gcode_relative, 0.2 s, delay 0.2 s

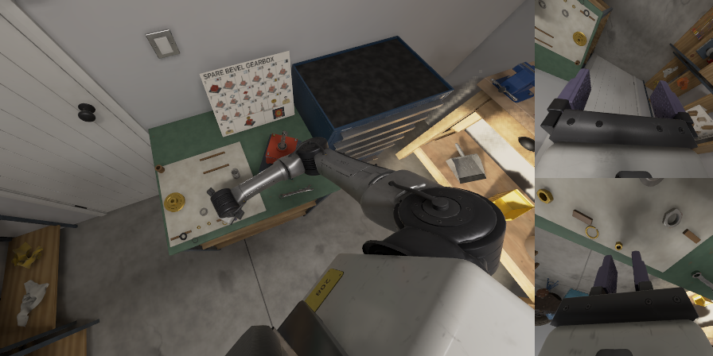R 393 -43 896, 0 -1 -100, 28 -96 1, 26. L 487 395 1433, 0 0 -100, 0 100 0, 94. Base. Head -45 68. Camera 200 -40 1626, 26 -26 -93, -71 -71 0

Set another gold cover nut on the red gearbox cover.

T1 G91 G1 X-0.1 Y0.5 Z-2.0 A0.3 B0.4 C0.5 S26.0
